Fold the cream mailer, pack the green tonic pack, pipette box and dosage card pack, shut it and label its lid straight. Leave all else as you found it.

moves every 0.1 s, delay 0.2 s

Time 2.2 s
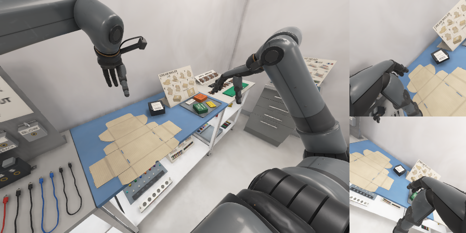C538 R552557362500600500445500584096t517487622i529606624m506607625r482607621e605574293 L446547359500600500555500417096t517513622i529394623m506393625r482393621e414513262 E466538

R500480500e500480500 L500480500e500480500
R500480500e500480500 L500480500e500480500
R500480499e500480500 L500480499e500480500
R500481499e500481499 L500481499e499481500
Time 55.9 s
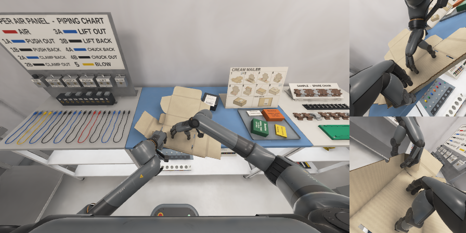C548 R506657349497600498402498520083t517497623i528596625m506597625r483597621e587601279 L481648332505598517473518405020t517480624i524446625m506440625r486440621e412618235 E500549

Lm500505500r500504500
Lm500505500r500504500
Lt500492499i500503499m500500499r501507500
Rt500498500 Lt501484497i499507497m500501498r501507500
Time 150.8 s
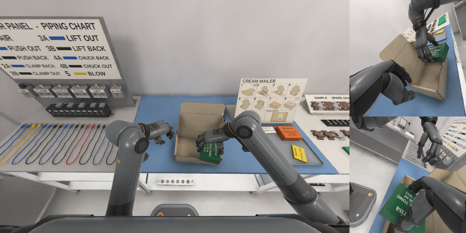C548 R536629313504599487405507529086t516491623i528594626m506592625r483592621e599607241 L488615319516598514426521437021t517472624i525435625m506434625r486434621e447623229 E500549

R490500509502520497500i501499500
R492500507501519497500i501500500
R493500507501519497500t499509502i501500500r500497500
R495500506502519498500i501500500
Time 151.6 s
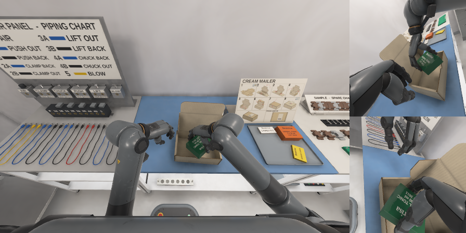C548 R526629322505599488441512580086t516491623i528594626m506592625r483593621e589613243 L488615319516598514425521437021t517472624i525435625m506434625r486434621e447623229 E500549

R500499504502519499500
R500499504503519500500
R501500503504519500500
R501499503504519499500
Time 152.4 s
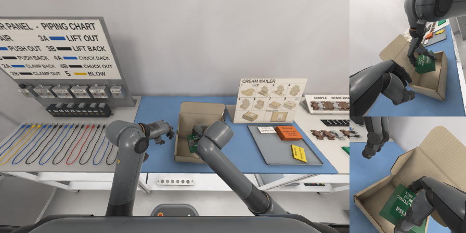C548 R526629326500600496496504600086t516491623i528594626m506592625r483592621e580618240 L488615319516598514425521437021t517472624i525435625m506434625r486434621e447623229 E500549

hold
hold
hold
R501511507500500500500
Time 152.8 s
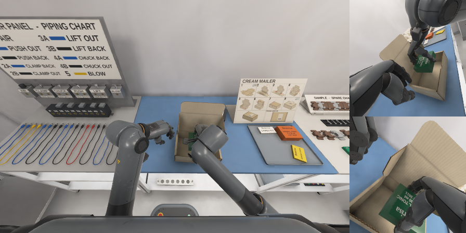C548 R527629326500600500509500600086t516491623i528594626m506592625r483592621e578619240 L488615319516598514426521437021t517472624i525435625m506434625r486434621e447623229 E500549

R502524512t501509503i500499500
R501532508
R500535502
R500535499
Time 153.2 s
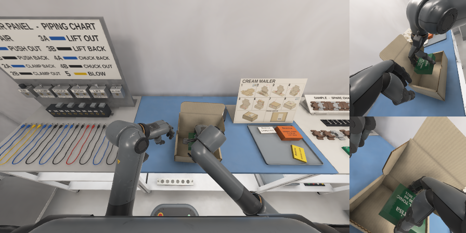C548 R527634329500600500509500600086t516490623i528594626m506592625r483592621e578619239 L488615319516598514426521437021t517472624i525435625m506434625r486434621e447623229 E500549

R500531498
R500523499
R500514500
R500506500
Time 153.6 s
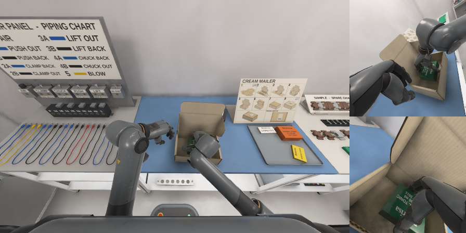C548 R527649330500600500509500600087t517490623i528594626m506592625r483592621e579619235 L488615319516598514425521437021t517472624i525435625m506434625r486434621e447623229 E500549

R500502499t499508502m500495500r500498500
Rt500503501i500499500m500498500r500499500
Rt500499500i500501500m500501500r500501500
Rt500499500i500501500m500501500r500501500
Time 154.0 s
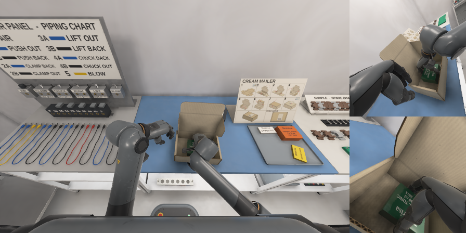C548 R527654330500600500509500600087t517490623i528594626m506592625r483592621e579619233 L488615319516598514425521437021t517472624i525435625m506434625r486434621e447623229 E500549

Rt500499500i500502501m500502500r500502500
Rt500498500m500502500r500503500
Rt500497499i500503500m500503500r500504500
hold
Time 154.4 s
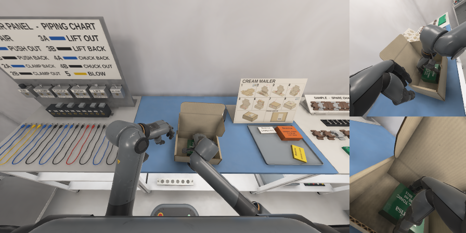C548 R527654330500600500509500600093t517487622i528598626m506595625r483595621e579619233 L488615319516598514426521437021t517472624i525435625m506434625r486434621e447623229 E500549

Rt500499500
Rt500502501
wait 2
R500486500
R500472499
R500466499i500501500m500503500r500502500
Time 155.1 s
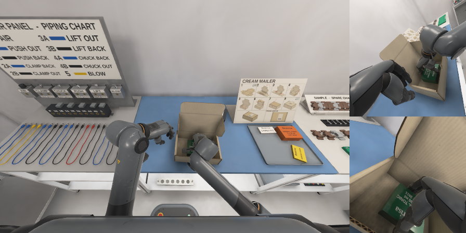C548 R527653330500600500509500600095t517487622i528599626m506597625r483598621e579619234 L488615319516598514426521437021t517472624i525435625m506434625r486434621e447623229 E500549

R500467498500501500500t500502501i500501499m500499499r500498500
R500472494501507498500t500508502i500495499m500492499r501492500
R503480490502514495500t500511501i499491499m500489499r501489500
R508487485501518496500t500513501i499490499m500494500r501491500e490503498
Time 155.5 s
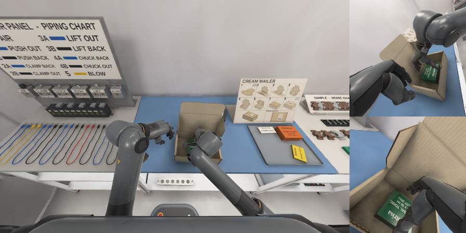C548 R527640329500600500510500599095t517488622i528599626m506598625r483598621e578619236 L488615319516598514426521437021t517472624i525435625m506434625r486434621e447623229 E500549

R514493481499519497500i500496499m500495500
R520497479499519498500t499509499i500495500
R523499478499519498500t499501500m500497500
R528500478501518497500t500501500
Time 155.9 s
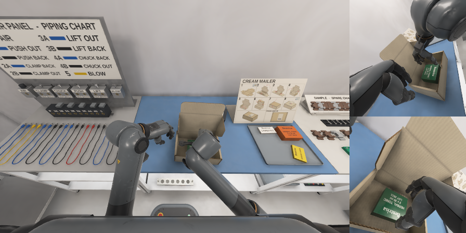C548 R531634323505600501534498594070t517502624i527588624m506588624r484587621e574621235 L488615319516598514426521437021t517472624i525435625m506434625r486434621e447623229 E500549

R532500480502517495500t500501500m500500501e491499470
R540499485502516492500t500506500i500497500m500499500e480500467
R547499491501514491500t500501500i500501500m500499500e478499472
R551501502497509493500t500502500i500499500e490500490
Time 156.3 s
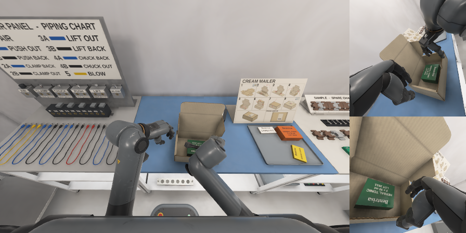C548 R545633313511599500561493579064t517506624i527585625m506586625r484586621e568620220 L487615319516598514425521437021t517472624i525435625m506434625r486434621e447623229 E500549

R553503512493504496500i500501500e503501508
R553503519492500500500m500501500e511501517
R553503522493497503500e516500519
R551501524496493504500
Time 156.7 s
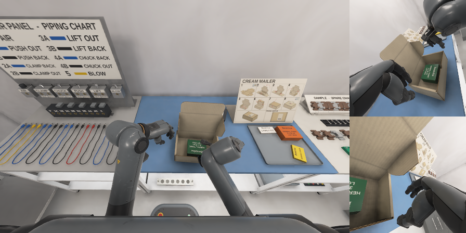C548 R565633313518598494569491572060t517508624i527584625m506585625r484586621e567621219 L488615319516598514426521437021t517472624i525435625m506434625r486434621e448623229 E500549

R550499524500490505500
R550499524503487506500
R549500525505486507500
R549499526506485507500
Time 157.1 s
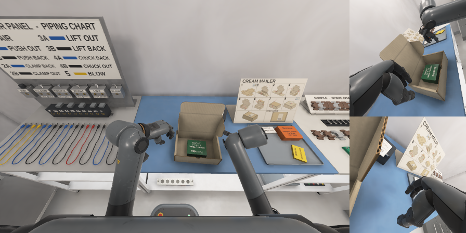C548 R590634324512599489560501580061t517508624i527585625m506586625r484586621e577619226 L488615319516598514426521437021t517472624i525435625m506434625r486434621e447623229 E500549

R549499527507484507500
R549500528506483507500
R549501529504484507500
R547502532502485505500
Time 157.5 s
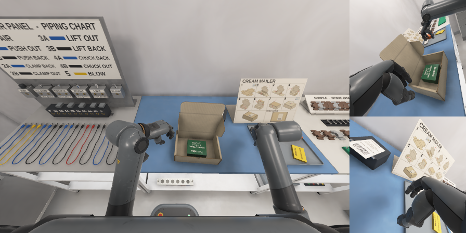C548 R609634334503600497543501590061t517508624i527585625m506586625r484586621e584616229 L488615319516598514426521437021t517472624i525435625m506434625r486434621e447623229 E500549

R545504534500485503500
R544507535499486501500
R541510533499486499500
R536514526503486499500
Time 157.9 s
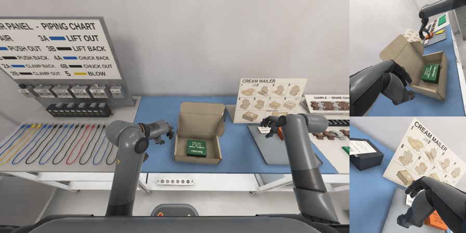C548 R629636348495600499520502598061t517508624i527585625m506586625r484586621e597608243 L488615319516598514426521437021t517472624i525435625m506434625r486434621e447623229 E500549

R529519518506487501500
R516527509505492501500
R505531502
R500522500501499499500
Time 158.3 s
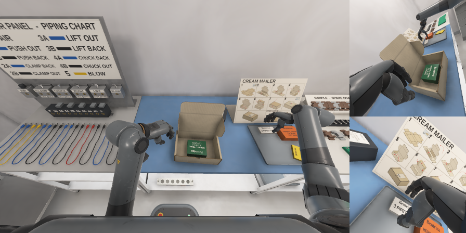C548 R646643359494600501498499600061t517508624i527585625m506586625r484586621e603598260 L488615319516598514426521437021t517472624i525435625m506434625r486434621e447623229 E500549

hold
hold
R500500499
hold
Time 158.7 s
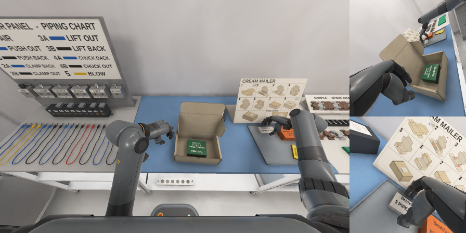C548 R646650360495600503497497600061t517508624i527585625m506586625r484586621e602598261 L488615319516598514426521437021t517472624i525435625m506434625r486434621e447623229 E500549

R500500500
R500501501
R500502503
R500503503
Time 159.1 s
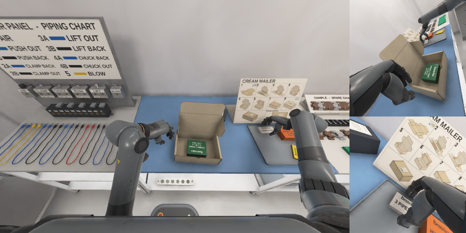C548 R646651360495600503497497600061t517508624i527585625m506586625r484586621e602598261 L488615319516598514425521437021t517472624i525435625m506434625r486434621e447623229 E500549

R500505501
R500505500
R500505500
R500505500
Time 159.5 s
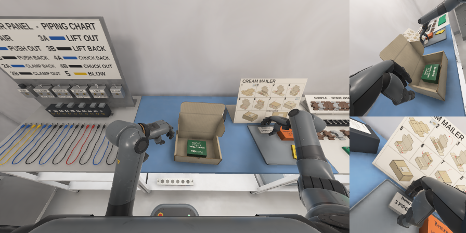C548 R647652361495600503497497600061t517508624i527585625m506586625r484586621e602598263 L488615319516598514426521437021t517472624i525435625m506434625r486434621e447623229 E500549

R500505500
R500505500
R500505500
R500505500
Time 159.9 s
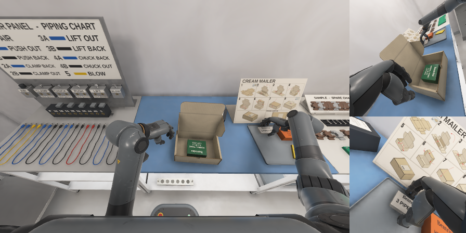C548 R647654361495600503497497600061t517508624i527585625m506586625r484586621e601598263 L488615319516598514426521437021t517472624i525435625m506434625r486434621e447623229 E500549

R500505500
R500506500
R500499500m500501500
R500499500
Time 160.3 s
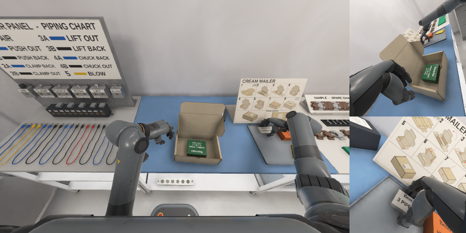C548 R647656361495600503497497600060t517508624i527585625m506585624r484586621e601598264 L488615319516598514426521437021t517472624i525435625m506434625r486434621e447623229 E500549

hold
hold
hold
hold
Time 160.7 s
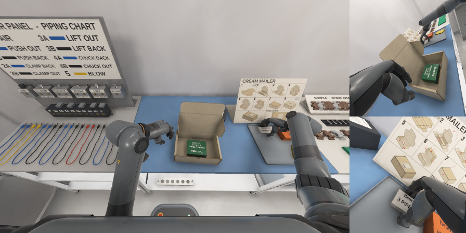C548 R647656361495600503497497600060t517508624i527585625m506585624r484586621e601598264 L488615319516598514425521437021t517472624i525435625m506434625r486434621e447623229 E500549

Rt500502500i500497500m500497500r500497500
Rt500505500i500495500m500495500r500495500
Ri500495500m500495500
Rt500504500i500495500m500495500r500495500
Rt500504500i500495500m500495500r500495500
Rt500504500i500495500m500495500r500495500
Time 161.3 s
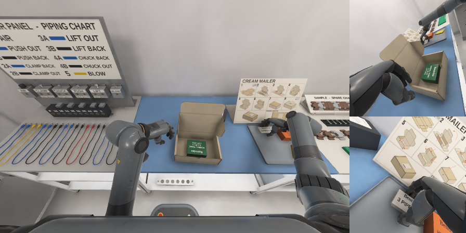C548 R647656361495600503497497600052t517512624i527581625m506581624r484582621e601598264 L488615319516598514425521437021t517472624i525435625m506434625r486434621e447623229 E500549

Rt500504500i500495500m500495500r500495500
Rt500502500i500499500m500501500r501494500
Rt500507499i500498499m500500499
Rt501512498i500496499m500499499r500498499
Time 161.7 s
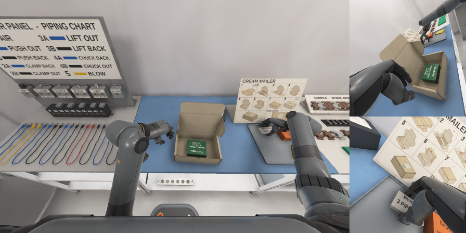C548 R647656361495600503497497600045t517514624i526575625m506576625r485576621e601598264 L488615319516598514425521437021t517472624i525435625m506434625r486434621e447623229 E500549

Rt500513498i500495499m500497499r500498499
Rt500513498i499493499m500496500
Rr500498500
Rt500512499
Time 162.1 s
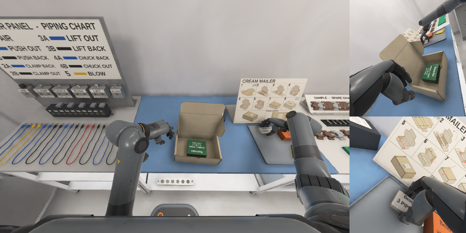C548 R647656361495600503497497600044t517516623i526576624m506576624r485575621e601598264 L488615319516598514426521437021t517472624i525435625m506434625r486434621e447623229 E500549

hold
R499498500
R499487500
R499476499500501500500
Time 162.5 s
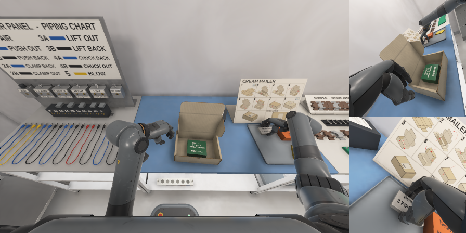C548 R647656361495600503497497600043t517516624i526575624m506576624r485576621e601598264 L488615319516598514425521437021t517472624i525435625m506434625r486434621e447623229 E500549

R491471491500503499500
R481472483499507499500
R470474478498511502500
R462477477497514504500
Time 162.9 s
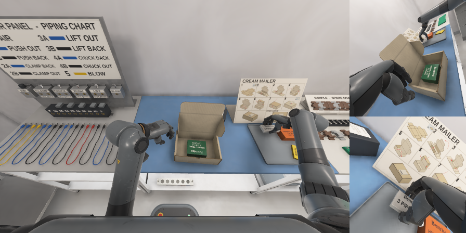C548 R644646358496600503500497600043t517516624i526575624m506576624r485576621e602600258 L487615319516598514425521437021t517472624i525435625m506434625r486434621e447623229 E500549

R457481478496516504500
R455484480495517504500
R454486481493516502500
R453487482492516499500
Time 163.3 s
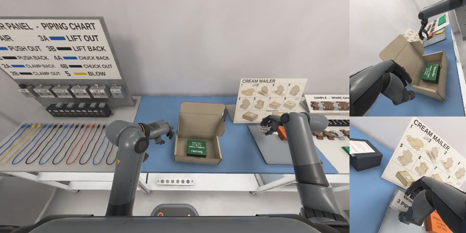C548 R625636347491600499525503597043t517516624i526575624m506576624r485576621e596609242 L488615319516598514425521437021t517472624i525435625m506434625r486434621e447623229 E500549

R452489482492516497500
R452490481493515495500
R452492479494514494500
R452495478495513493500
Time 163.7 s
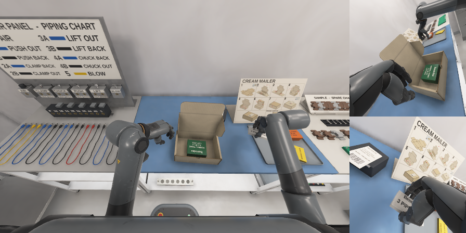C548 R607631340493599491545511588043t517516624i526575624m506576624r485576621e591613239 L488615319516598514425521437021t517472624i525435625m506434625r486434621e447623229 E500549

R452497475498512492500
R453499473501511491500
R454502470503509491500
R454504469505507490500
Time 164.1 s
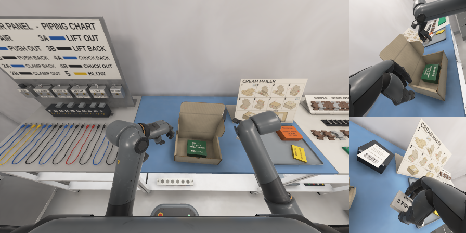C548 R584629328504599489565506576043t517516624i526575624m506576624r485576621e582617233 L488615319516598514425521437021t517472624i525435625m506434625r486434621e447623229 E500549

R454506470507505491500
R454507472507503492500e476505474
R451507478505498496500e464507475
R451505486502492500500e471504483
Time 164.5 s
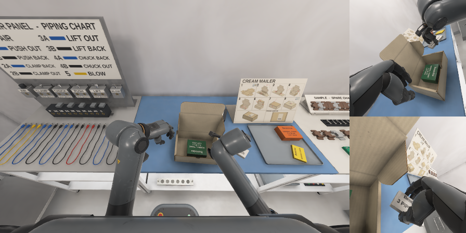C548 R565631315518598498571489570043t517516624i526575624m506576624r485576621e574619223 L487615319516598514425521437021t517472624i525435625m506434625r486434621e447623229 E500549

R456504497499488504500e485503497
R463503507497485506500
R467501515496483507500
R471499519497483506500
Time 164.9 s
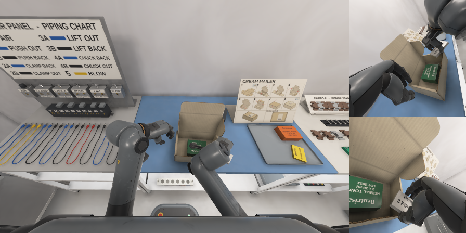C548 R548632313515599502561489578043t517516624i526575624m506576624r485576621e567621219 L488615319516598514426521437021t517472624i525435625m506434625r486434621e448623229 E500549

R473499521499483505500
R474499520501482505500
R478499517502482505500
R483501513501483506500
